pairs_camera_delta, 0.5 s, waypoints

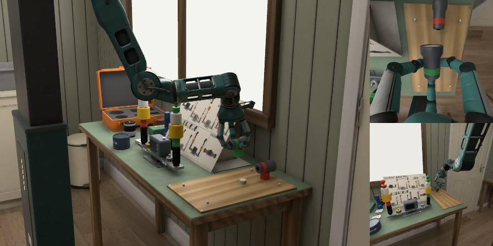R 172 73 1560, 14 94 32, 0 32 -95, 33, tips 0 -24 152, 23 13 151, -21 12 151. Base. Camera 635, 0 -96 -27

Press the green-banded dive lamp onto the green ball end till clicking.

position x=-74 y=-97 z=+7 rotation rx=-0.6 ry=+0.1 rz=-3.1 grip=-15 thumb thumb_x=+0 thumb_y=+36 thumb_z=-23 index index_x=-43 index_y=-25 index_z=-36 middle middle_x=+41 middle_y=-23 middle_z=-34 | base forward=+0 left=+0 turn_left=+0.0
